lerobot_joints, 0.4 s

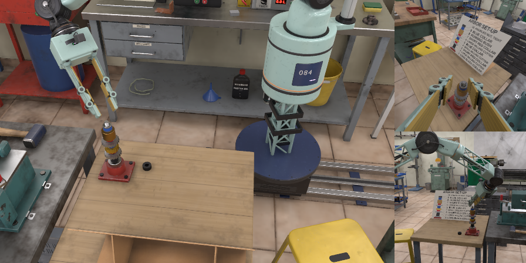R joints 76 59 63 -133 -79 -122, 492 -856 270, 65 35 -67, 46 -89 -1, 44. Torso joints 179. Base. Camera 1429 -724 994, -73 13 -68, 17 99 0
{"j1.pos": 76.1, "j2.pos": 58.7, "j3.pos": 62.8, "j4.pos": -132.9, "j5.pos": -78.5, "j6.pos": -121.6, "grip.pos": 25, "t1.pos": 178.8, "forward.pos": 0.0, "left.pos": 0.0, "turn_left.pos": 0.0}

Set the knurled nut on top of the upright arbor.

{"j1.pos": 77.9, "j2.pos": 51.6, "j3.pos": 79.5, "j4.pos": -121.0, "j5.pos": -67.6, "j6.pos": -119.7, "grip.pos": 25, "t1.pos": 178.8, "forward.pos": -0.1, "left.pos": 0.0, "turn_left.pos": 0.0}
